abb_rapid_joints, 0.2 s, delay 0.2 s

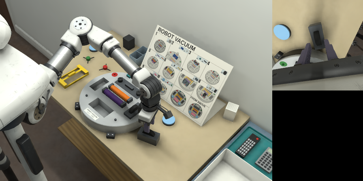R joints -13 108 96 116 77 77 -22, 554 -308 895, 1 0 -100, -98 -20 -1, 36. Torso joints 604. Base. Camera -98 -742 1906, 55 42 -72, 61 -79 0
MoveAbsJ [-13.4,108.1,96.1,116.4,76.8,76.7,-22.3], vmax, fine, tool0;
g_MoveTo 36.4;
Set_torso [603.5];
Set_base [0.0,0.0,0.0];

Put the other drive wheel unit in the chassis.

MoveAbsJ [-13.0,106.2,99.0,116.9,79.5,74.5,-23.4], vmax, fine, tool0;
Set_base [-0.2,0.1,0.0];
